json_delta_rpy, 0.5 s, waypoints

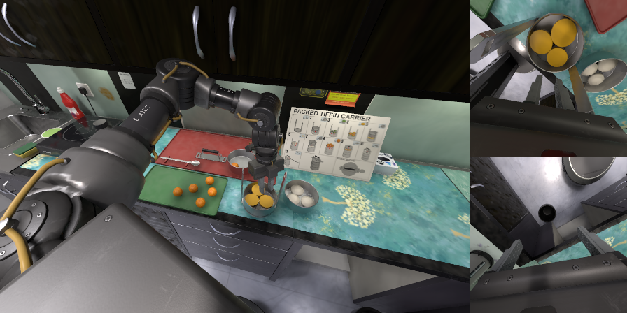R 355 -523 327, 0 0 -100, 0 100 0, 110. L 484 146 150, -14 -20 -97, 82 -57 0, 26. Base. Head 33 44. Camera 119 44 658, 61 39 -69, 54 -84 0

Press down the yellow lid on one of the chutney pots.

{"right": {"position": {"x": 0.3, "y": -0.3, "z": -0.3}}, "left": {"position": {"x": 17.5, "y": -1.3, "z": -64.5}, "rotation": {"roll": -1.5, "pitch": 1.2, "yaw": 18.2}}}
